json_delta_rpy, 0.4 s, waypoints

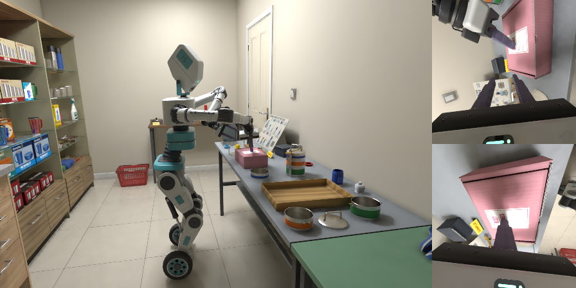R 530 -40 101, 20 45 -87, -97 20 -12, 0. L 444 47 189, 88 11 -47, -47 -6 -88, 50. Base. Camera 180 -1842 558, 5 97 -22, 100 -6 -3

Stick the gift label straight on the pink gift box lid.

{"right": {"position": {"x": -19.1, "y": -2.5, "z": 9.5}, "rotation": {"roll": -0.2, "pitch": 0.3, "yaw": -0.4}}, "left": {"position": {"x": 0.7, "y": -0.3, "z": -0.5}, "rotation": {"roll": 0.0, "pitch": -0.1, "yaw": 0.0}}, "base": {"forward": 0.3, "left": -0.3, "turn_left": 0.0}}
